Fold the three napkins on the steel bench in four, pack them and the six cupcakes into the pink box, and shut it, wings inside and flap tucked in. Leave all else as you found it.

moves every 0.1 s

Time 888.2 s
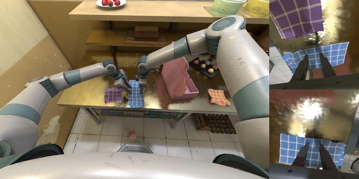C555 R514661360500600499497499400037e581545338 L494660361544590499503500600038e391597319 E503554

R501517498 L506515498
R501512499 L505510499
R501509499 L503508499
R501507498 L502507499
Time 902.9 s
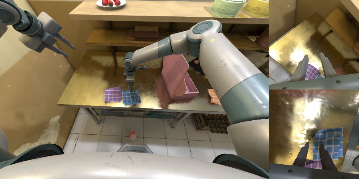C555 R495657364500600500497500400036e565547340 L418575363501584554563458565040e352560293 E503554

R495498497
R498498498500500500503
hold
R501499499
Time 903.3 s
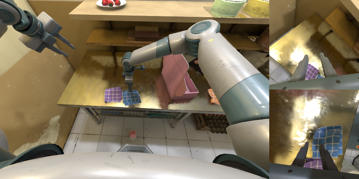C555 R493657364500600500497500400039e564547340 L418575363501584554563457565040e352560293 E503554

hold
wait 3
R501505499500496501497
R501512498500493501496
R501517498500490500500
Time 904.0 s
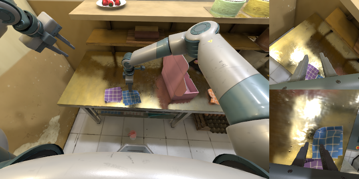C555 R493658364500600500501500400039e564549340 L418575363501584554563457565040e352560293 E503554

R502518498500489500500e495514500
R501516498
R501514499
R501512499501499500500
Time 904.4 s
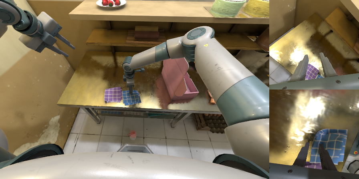C555 R494664363500600499510499401035e563552340 L418575363501584554563457565040e352560293 E503554

R501511499501499500494
R501508499
R501504500500500500494
R501502501
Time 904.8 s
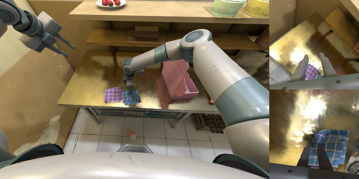C555 R493667364500600500511500401023e562555340 L418575363501584554563457565040e352560294 E503554

R501501502500501500491
hold
R501501502501500500495
hold
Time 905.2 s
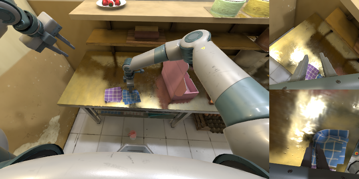C555 R493667364500600499511499401011e562555340 L418575363501584554563457565040e352560294 E503554

R501501501500500500496
R501501501
R501501501
R501501501
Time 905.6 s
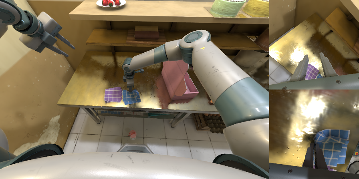C555 R493667365500600499511499401006e562555340 L418575363501584554563457565040e352560294 E503554

R501501501
R501501501
R501501501
hold
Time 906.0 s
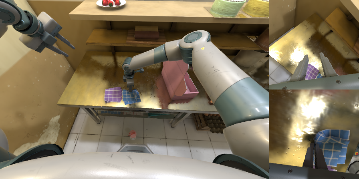C555 R493667366500600499511499401006e562555340 L418575363501584554563457565040e352560294 E503554

hold
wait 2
R502497500e498497500 L501494499e500496500
R502489500e498489500 L501487499e500489500
R501479500501500500495e499480500 L501477499e501481501
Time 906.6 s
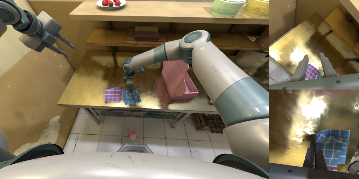C555 R493667366500600499511499401004e562555340 L418575363501584554563457565040e352560293 E503554

R500469499e500473500 L502469498e501474502
R501466498e500471500 L502466498e502472503
R501467499e500472500 L502468498e501472502
R501472499e499476500 L501472499e501475501
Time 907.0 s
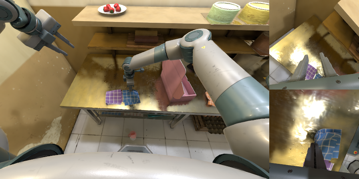C555 R493666366500600500511500401002e562554340 L418573363501584554563457565040e353560294 E503554

R501473499e499476500 L501473499e500475500
R501474499e499477500 L501473499e500475500
R501475499e498478500 L501475498e500476499
R501482498e497483500 L501482498e499481497
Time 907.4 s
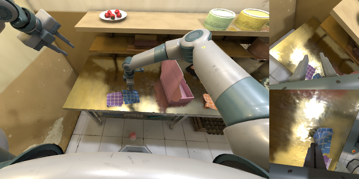C555 R493666366500600500511500401002e562554340 L418573363501584554563457565040e353559294 E503554

hold
hold
hold
hold
